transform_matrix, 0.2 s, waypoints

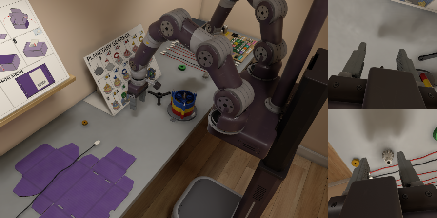R 368 -313 100, -1 2 -100, 99 -16 -1, 56. L 484 143 80, 1 0 -100, 6 -100 0, 61. Base. Camera -106 932 948, 37 -64 -67, -83 -55 7
right matrix: 0.164 0.986 -0.011 0.368 0.986 -0.164 0.016 -0.313 0.014 -0.014 -1.000 0.100; gripper: 0.056
left matrix: 0.998 0.057 0.011 0.484 0.057 -0.998 -0.002 0.143 0.011 0.003 -1.000 0.080; gripper: 0.061
base: 0.000 0.000 0.000

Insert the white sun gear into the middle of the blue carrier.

right matrix: 0.232 0.973 -0.006 0.373 0.973 -0.232 -0.001 -0.345 -0.003 -0.006 -1.000 0.094
left matrix: 0.998 0.057 0.010 0.484 0.057 -0.998 -0.003 0.142 0.010 0.004 -1.000 0.080
